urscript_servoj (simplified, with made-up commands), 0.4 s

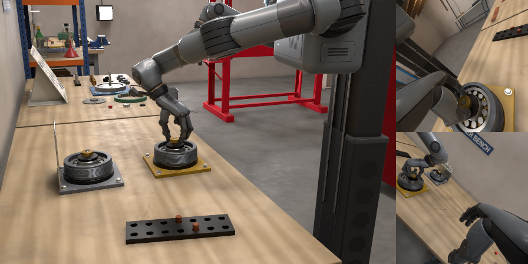R joints -35 48 46 134 79 -80 -15, 356 -468 267, 0 -1 -100, 95 33 0, 71, tips 17 3 124, 28 90 125, 6 90 125, -13 40 67. L joints 77 8 -86 64 106 -101 -139, 460 -47 92, -1 -1 -100, 87 -49 0, 26, tips 16 -25 123, 25 -68 125, 6 -66 124, -13 -41 57. Torso joints 785. Camera 575 1158 492, -15 -94 -30, -99 15 0
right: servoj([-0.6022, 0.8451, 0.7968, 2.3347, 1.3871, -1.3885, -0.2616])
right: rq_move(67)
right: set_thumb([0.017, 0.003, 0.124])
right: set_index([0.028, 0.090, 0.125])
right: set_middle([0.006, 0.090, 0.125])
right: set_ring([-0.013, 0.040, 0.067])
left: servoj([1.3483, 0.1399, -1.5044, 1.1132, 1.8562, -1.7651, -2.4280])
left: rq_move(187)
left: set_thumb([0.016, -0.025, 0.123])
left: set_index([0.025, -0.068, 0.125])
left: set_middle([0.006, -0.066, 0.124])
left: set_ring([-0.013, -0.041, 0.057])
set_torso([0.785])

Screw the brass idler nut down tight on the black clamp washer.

right: servoj([-0.6003, 0.8472, 0.7957, 2.3340, 1.3874, -1.3888, -0.2596])
right: rq_move(68)
right: set_index([0.028, 0.090, 0.124])
right: set_ring([-0.013, 0.040, 0.066])
left: servoj([1.4080, 0.1081, -1.6158, 1.2214, 1.7110, -1.8101, -2.7785])
left: rq_move(177)
left: set_thumb([0.016, -0.022, 0.124])
left: set_index([0.025, -0.070, 0.125])
left: set_middle([0.006, -0.068, 0.124])
left: set_ring([-0.013, -0.041, 0.058])
